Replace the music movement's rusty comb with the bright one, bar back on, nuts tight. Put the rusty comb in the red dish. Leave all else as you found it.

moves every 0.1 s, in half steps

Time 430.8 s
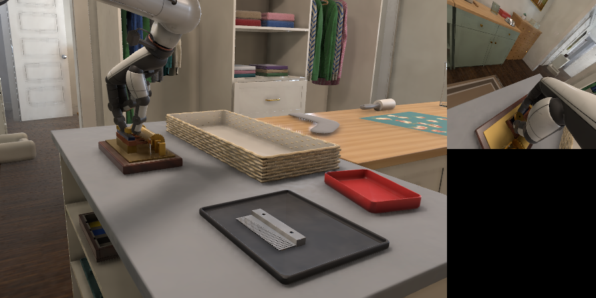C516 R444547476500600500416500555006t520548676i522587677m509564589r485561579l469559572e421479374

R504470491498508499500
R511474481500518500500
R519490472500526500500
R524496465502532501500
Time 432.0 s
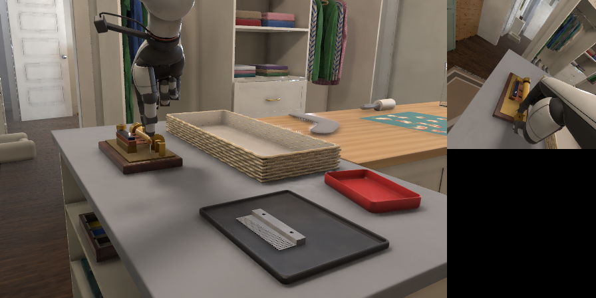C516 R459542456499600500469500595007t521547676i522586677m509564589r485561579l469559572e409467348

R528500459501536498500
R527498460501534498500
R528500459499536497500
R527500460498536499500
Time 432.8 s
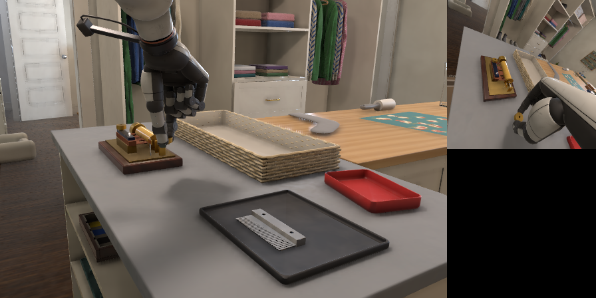C516 R472544438499600501526500596007t521547676i522586677m509564589r485561579l469559572e398464334

R516534477498534499500
R512542479499534497500
R511544481499536497500
R511544484498536499500
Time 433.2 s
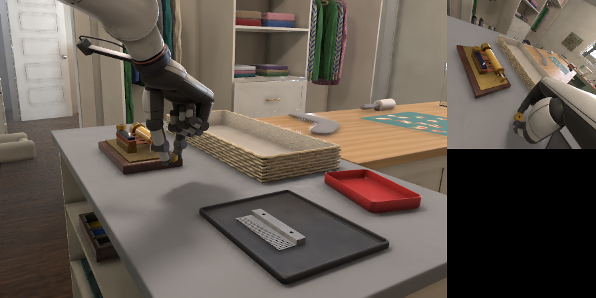C516 R475552434499600501549500587007t521547676i522586677m509564589r485561579l469559572e395464331

R511544484498534499500
R509538487499528497500
R508532488499524497500
R506526492498516499500
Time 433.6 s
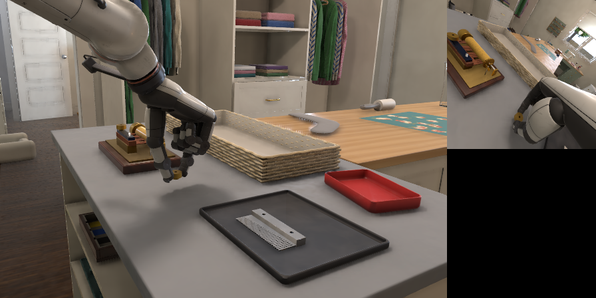C516 R478560431499600501569500573007t521547676i522586677m509564589r485561579l469559572e394464331

R502526494498510499500
R499524497
R498522499498502499500t502509498i501490498
R501514498t501503499i501497499
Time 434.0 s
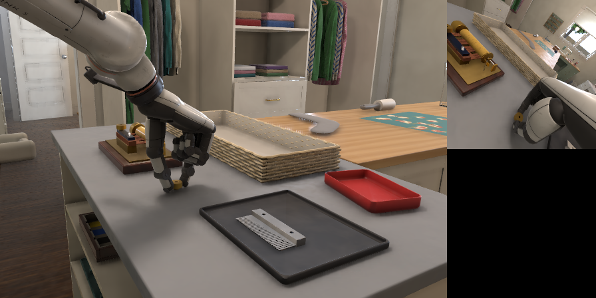C516 R478565431499600500571500570007t521546676i522586677m509564589r485561579l469559572e395464332

Rt500499500i500501500
hold
Rt500498500i500502500
Rt500498500i500502500
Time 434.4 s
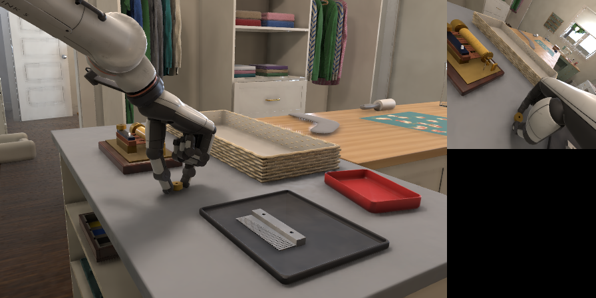C516 R478565431500600500571500570011t521544676i522588677m509564589r485561579l469559572e396464332

Rt500493500i500506500m500499502r500499502l500499502
Rt500490500i499510500m500501505
R498502499m500500507r500497508l501497507
Rt500495500i499506500m500496508r500498505l501498505
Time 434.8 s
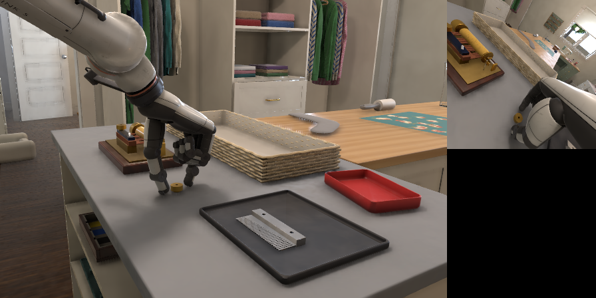C516 R478565431500600500571500570025t521534676i522598677m509564595r486558585l469557577e395464332

Ri500502501m499498509r501496506l502497505
Ri500501501m499499507r501498505l501499506
Rm500501505
Rr500500503l500501504
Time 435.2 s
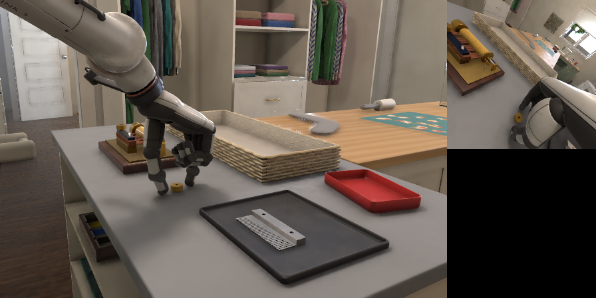C516 R478565431500600500571500570026t521533676i522600678m509561603r487556591l470555583e395464332

Rr499501502
Rm500500501r499501502
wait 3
R500502500
R499502502
hold
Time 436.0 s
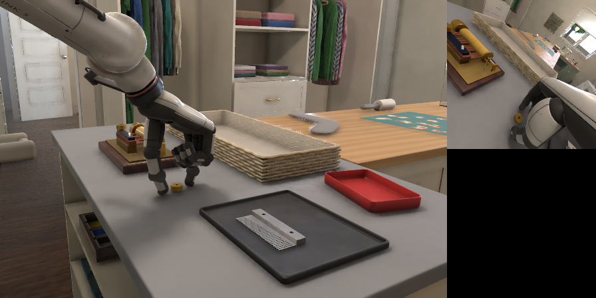C516 R478565431500600500571500570026t521533676i522600678m509561605r486557593l469556585e396464332

R500502500
hold
hold
R500482500i500499500
R498460503
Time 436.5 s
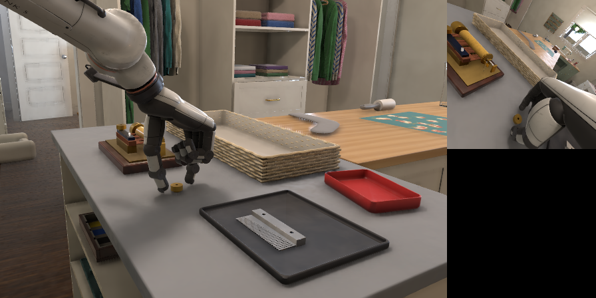C516 R478562431500600500571500570026t521533676i522600678m509561605r486557593l469556585e395464332

R488438514500504500500
R477430526500508500500
R469426542500508500500
R460430555500510500500
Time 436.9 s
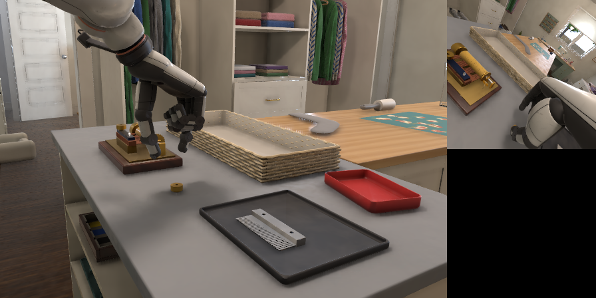C516 R473547438500600501575500566026t521533676i522600678m509561605r486557593l469556585e393464329

R450454570499510502500
R440476580499510502500
R439496582500510500500
R438500583500508500500
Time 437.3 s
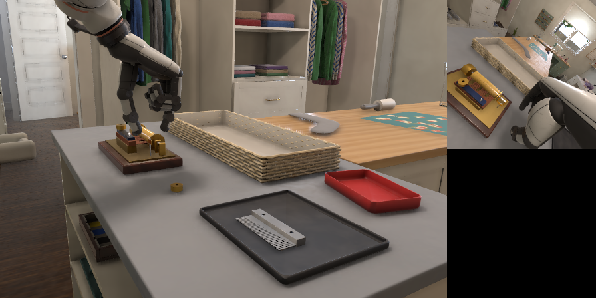C516 R462541453500600500580500560026t521533676i522600678m509561605r486557593l469556585e397464336

R439504582500508500500
R438504583500508500500
R436504582502508501500
R437502581502508501500
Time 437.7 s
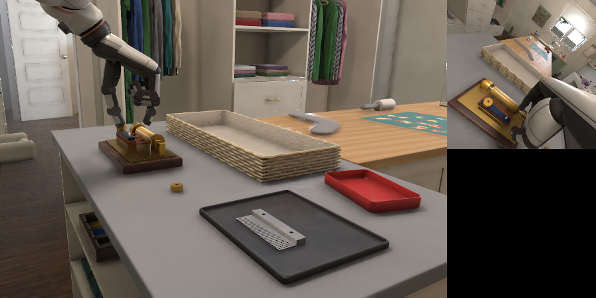C516 R447541474500600499584500554026t521533676i522600678m509561605r486557593l469556585e399466350

R443502575502508501500
R450502565502508501500
R460502550502506501500
R472502537
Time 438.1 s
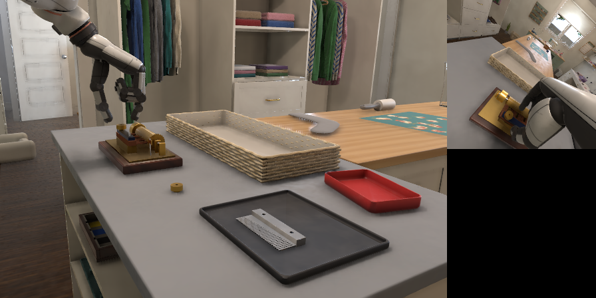C516 R437541488500600499587500549026t521533676i522600678m509561605r486557593l469556585e399470364

R488502518
R496500502502500501500
R501500496
hold
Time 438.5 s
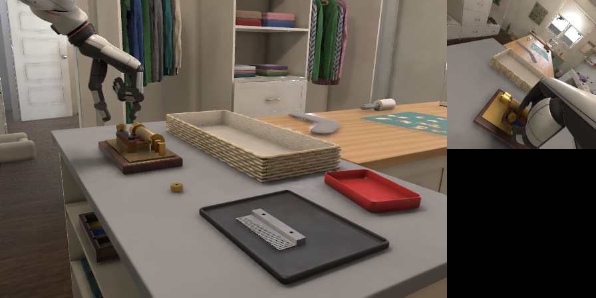C516 R435541489500600500587500549026t521533676i522600678m509561605r486557593l469556585e398471366

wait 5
R502500497
hold
hold
hold
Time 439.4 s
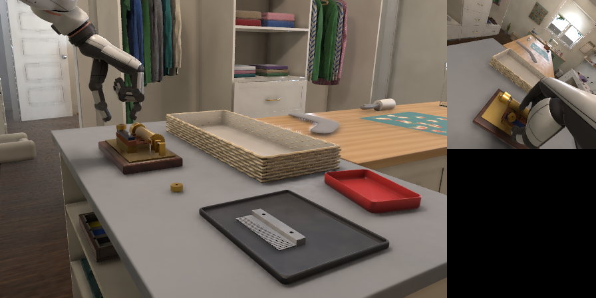C516 R436541489500600500587500549026t521533676i522600678m509561605r486557593l469556585e399471366

R505504493503500492500
R508510488506500487500
R507518490509500487500
R503524492508500488500
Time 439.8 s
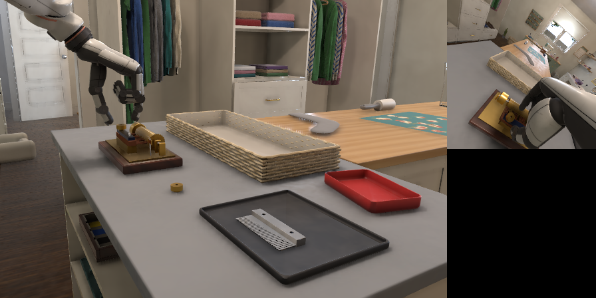C516 R437543488507600504587492549026t521533676i522600678m509561605r486557593l469556585e398470363

R501528496504500491500
R499526497
R499518497
hold
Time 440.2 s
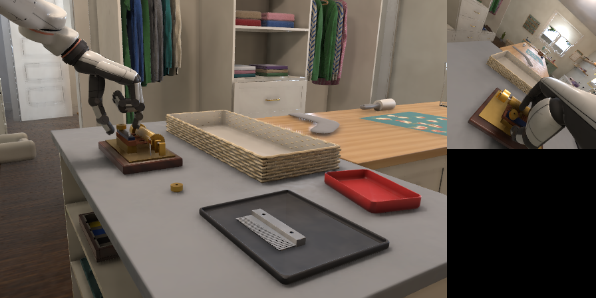C516 R437548488511599506587488548026t521533676i522600678m509561605r486557593l469556585e397470363

hold
hold
hold
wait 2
R484504489
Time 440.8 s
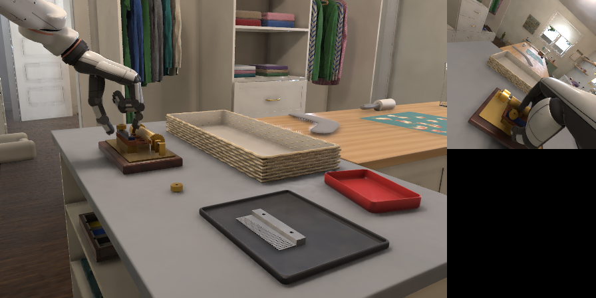C516 R437548488511599506587488548026t521533676i522600678m509561605r486557593l469556585e397470363

R466506482
R468504493
R485504511
R489504519i500497499
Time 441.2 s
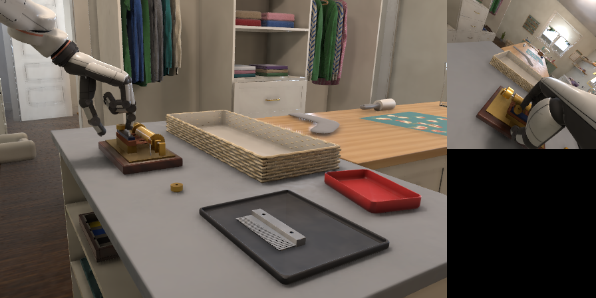C516 R432549488511599506587487548028t521533676i521603679m509562605r486557593l469556585e396469362

R485502521
R481500516i501494499
R486500517i501492499
R524494529i502490498
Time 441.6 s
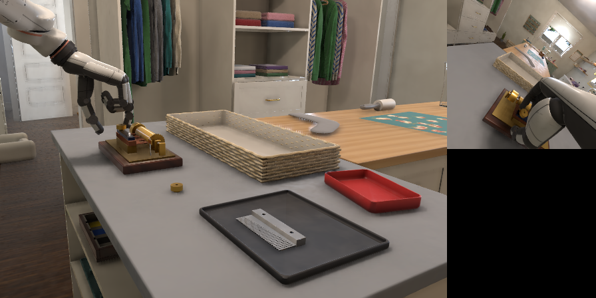C516 R430549492511599506587488548027t521533676i521602678m509561605r486557593l469556585e395471366

R564490537i501490498
R561494518502500501500i500498500
R528498490i499502501
R514498476t499504500i499503501
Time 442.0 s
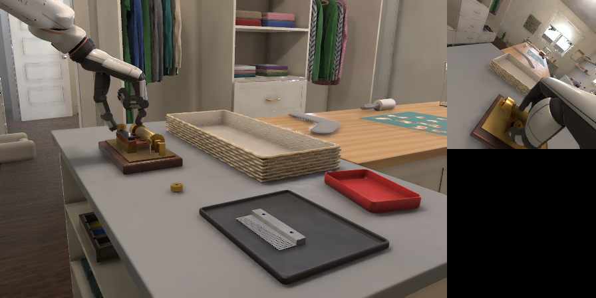C516 R438547495510599506587488548029t523529677i522597678m509561605r486557593l469556585e398473370

R518500474t498506500
R523502477t497507499
R520502478t497509499
R478508468t498510499
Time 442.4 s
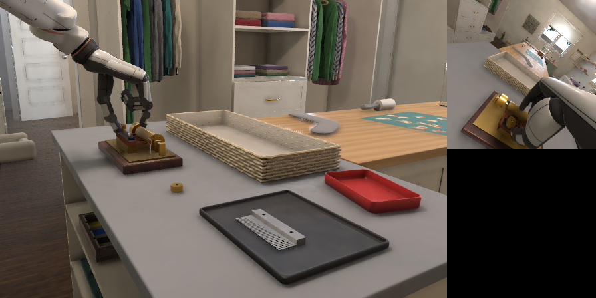C516 R442548490511599506587488548025t520534677i521599678m509562605r486557593l469556585e398471365

R436510463
R442508479t501500500
R472504505t501497500
R488504518t501496500
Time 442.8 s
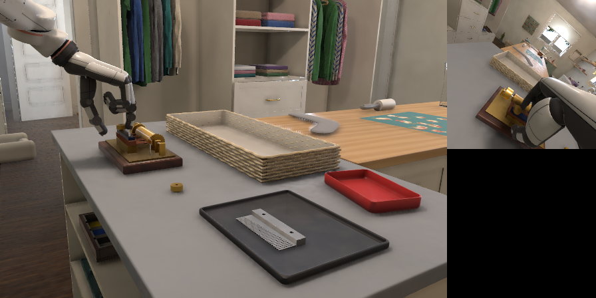C516 R432549487512599507587487548024t521536676i520602678m509562605r486557593l469556585e396469362

R485504521
R481504516i501495499
R486502517i501493499
R524496529i502491499
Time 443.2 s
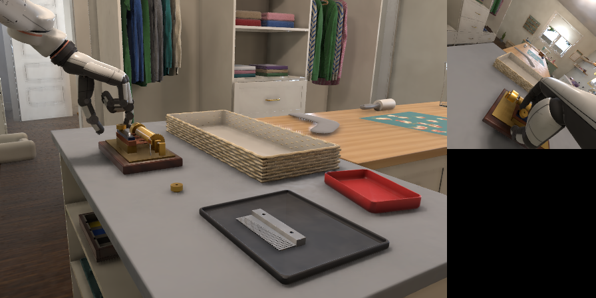C516 R430549491511599506587487548027t521534676i521604678m509562605r486557593l469556585e395471366

R564490537i501491499
R558492518i500498500
R528496490i499502500
R515498474t499504500
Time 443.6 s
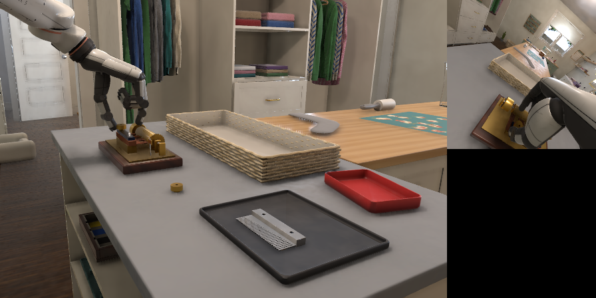C516 R438547495510599506587488548028t524530677i522597678m509561605r486557593l469556585e398473370

R518502474
R523502477t496507499i500501500
R519502479t496509499
R477506470t497510498
